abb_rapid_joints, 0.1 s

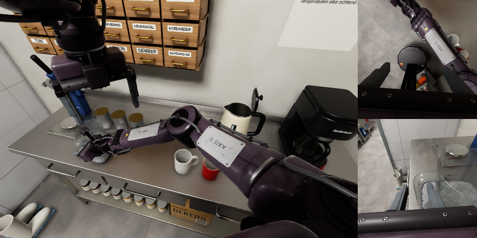R joints 78 2 -123 48 4 -3 -77, 729 119 109, 64 61 -47, 70 -71 4, 38. L joints 163 -7 -135 87 -28 75 -163, 442 -48 469, 0 0 -100, 0 -100 0, 110. Torso joints 866. Camera 129 -43 684, 64 -38 -67, -51 -86 0
T_ROB_R: MoveAbsJ [78.2,1.6,-123.1,47.9,4.2,-2.9,-77.3], vmax, fine, tool0;
T_ROB_R: g_MoveTo 38.4;
T_ROB_L: MoveAbsJ [163.2,-6.9,-135.3,86.7,-28.2,74.7,-162.7], vmax, fine, tool0;
T_ROB_L: g_MoveTo 110.0;
Set_torso [866.0];

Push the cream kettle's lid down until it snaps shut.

T_ROB_R: MoveAbsJ [82.8,8.2,-124.1,60.5,4.9,-7.9,-75.7], vmax, fine, tool0;
